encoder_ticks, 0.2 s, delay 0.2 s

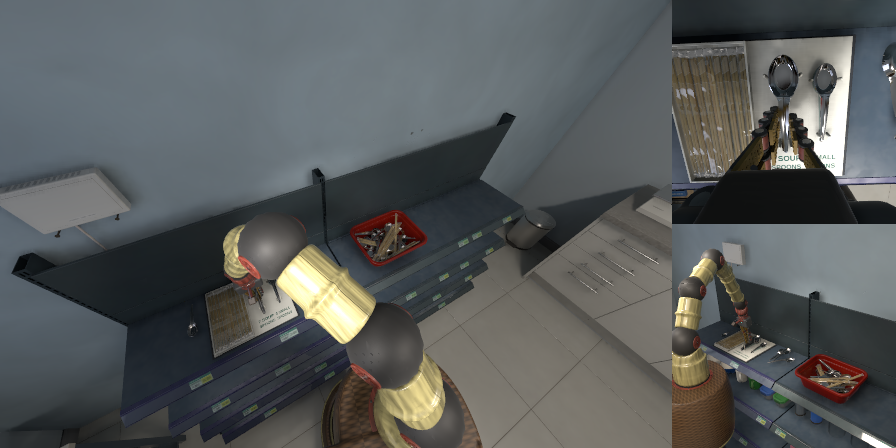R joints -43 34 25 88 -7 26 33, 511 421 58, 12 4 -99, 28 -96 0, 15. Torso joints 447. Base. Camera 55 183 956, 65 -14 -75, -20 -98 1
1564,2438,2333,3047,1963,2344,2420,15,447,0,0,2048

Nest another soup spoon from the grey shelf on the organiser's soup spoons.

1566,2444,2330,3039,1966,2348,2416,10,447,0,0,2048
